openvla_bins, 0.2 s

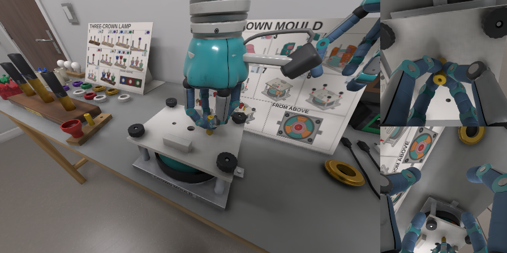R 257 -82 200, 0 79 62, -64 48 -60, 70, tips 0 -41 123, 42 0 123, 0 42 123, -42 0 123. L 36 -8 226, 5 75 65, 22 63 -74, 6, tips 0 7 122, 12 0 122, 0 -12 122, -8 0 122. Base. Head 0 38. Camera 250, 0 -78 -62

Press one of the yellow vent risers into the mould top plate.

128 128 128 128 128 128 141 128 128 128 128 128 128 128 128 128 128 128 128 128 130 129 128 128 128 0 128 128 128 128 128 129 128 128 128 127 127 128 128 128 128 128 128
